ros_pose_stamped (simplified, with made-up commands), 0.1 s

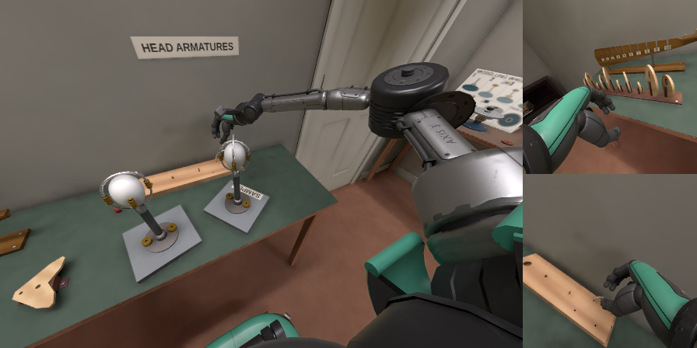R 694 -172 180, 17 27 -95, 96 18 22, 20, tips 15 29 125, 23 64 126, 7 65 125, -10 40 66, -22 39 59. L 280 577 102, 40 -3 -92, -67 -69 -27, 35, tips 15 -22 124, 24 -72 125, 6 -72 126, -10 -40 66, -22 -39 60. Base. Head -27 38. Camera 128 -39 546, 62 -36 -69, -45 -89 5
right_pose: {position: {x: 0.6940, y: -0.1722, z: 0.1802}, orientation: {x: -0.620, y: -0.768, z: -0.160, w: 0.021}}
right_gripper: {position: 0.0202}
right_thumb: {thumb_x: 0.0147, thumb_y: 0.0291, thumb_z: 0.1249}
right_index: {index_x: 0.0234, index_y: 0.0641, index_z: 0.1259}
right_middle: {middle_x: 0.0068, middle_y: 0.0646, middle_z: 0.1255}
right_ring: {ring_x: -0.0095, ring_y: 0.0401, ring_z: 0.0662}
right_little: {little_x: -0.0215, little_y: 0.0393, little_z: 0.0595}
left_pose: {position: {x: 0.2803, y: 0.5769, z: 0.1020}, orientation: {x: -0.899, y: 0.388, z: -0.192, w: 0.066}}
left_gripper: {position: 0.0347}
left_thumb: {thumb_x: 0.0154, thumb_y: -0.0220, thumb_z: 0.1239}
left_index: {index_x: 0.0240, index_y: -0.0716, index_z: 0.1254}
left_middle: {middle_x: 0.0061, middle_y: -0.0717, middle_z: 0.1256}
left_ring: {ring_x: -0.0100, ring_y: -0.0400, ring_z: 0.0658}
left_little: {little_x: -0.0215, little_y: -0.0389, little_z: 0.0597}
base: {forward: 0.0000, left: 0.0000, turn_left: 0.000}
head: {pan: -0.473, tilt: 0.664}

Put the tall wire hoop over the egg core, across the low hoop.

right_pose: {position: {x: 0.7240, y: -0.1959, z: 0.1400}, orientation: {x: -0.663, y: -0.729, z: -0.172, w: 0.023}}
right_thumb: {thumb_x: 0.0146, thumb_y: 0.0293, thumb_z: 0.1249}
right_middle: {middle_x: 0.0068, middle_y: 0.0645, middle_z: 0.1255}
right_ring: {ring_x: -0.0095, ring_y: 0.0402, ring_z: 0.0663}
right_little: {little_x: -0.0212, little_y: 0.0394, little_z: 0.0589}
left_pose: {position: {x: 0.2803, y: 0.5770, z: 0.1018}, orientation: {x: -0.899, y: 0.388, z: -0.192, w: 0.066}}
left_gripper: {position: 0.0345}
left_thumb: {thumb_x: 0.0154, thumb_y: -0.0216, thumb_z: 0.1240}
left_index: {index_x: 0.0240, index_y: -0.0717, index_z: 0.1253}
left_ring: {ring_x: -0.0099, ring_y: -0.0401, ring_z: 0.0658}
left_little: {little_x: -0.0210, little_y: -0.0389, little_z: 0.0592}
base: {forward: 0.0000, left: 0.0001, turn_left: 0.000}
